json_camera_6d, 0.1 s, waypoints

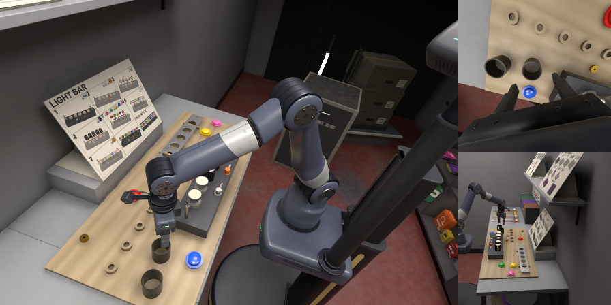R -186 220 725, -16 75 64, -31 -66 69, 72. Base. Camera 795, 17 -76 -63
{"arm": {"position": [-0.186, 0.220, 0.725], "rotation": [-0.935, 0.089, -0.343, -0.314, -0.657, 0.685], "gripper": 0.072}, "base": [0.000, 0.000, 0.000]}

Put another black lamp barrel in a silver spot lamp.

{"arm": {"position": [-0.195, 0.246, 0.738], "rotation": [-0.935, 0.085, -0.345, -0.314, -0.654, 0.688], "gripper": 0.072}, "base": [0.000, 0.000, 0.000]}
